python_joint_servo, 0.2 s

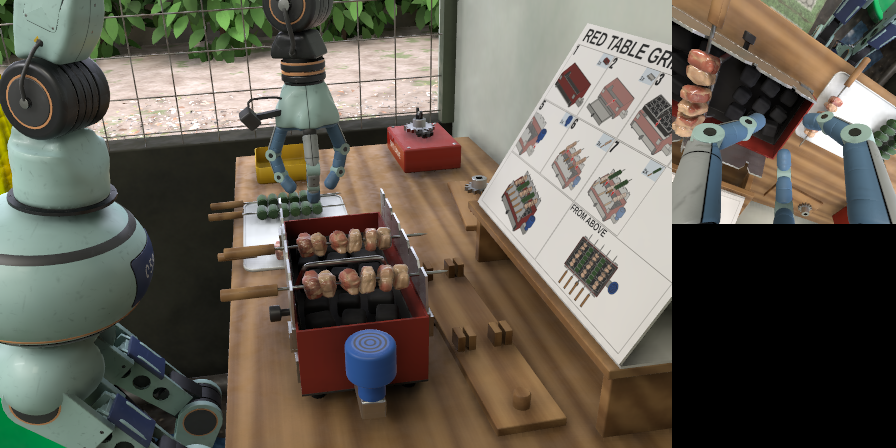R joints 25 7 121 3 44 -116, 338 -165 172, 0 -3 -100, 0 100 -3, 49, tips 0 -33 147, 28 16 147, -28 16 146. Torso joints 252. Base. Camera 279 -1024 507, 10 90 -42, 99 -13 -5
arm.servo_j([0.429, 0.126, 2.106, 0.059, 0.759, -2.033])
arm.gripper.move(0.049)
arm.move_thumb(0.000, -0.033, 0.147)
arm.move_index(0.028, 0.016, 0.147)
arm.move_middle(-0.028, 0.016, 0.146)
torso.move(0.252)
base.move(0.000, 0.000, 0.000)

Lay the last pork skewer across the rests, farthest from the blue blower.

arm.servo_j([0.324, 0.120, 2.188, 0.067, 0.688, -1.939])
arm.gripper.move(0.050)
arm.move_index(0.029, 0.017, 0.147)
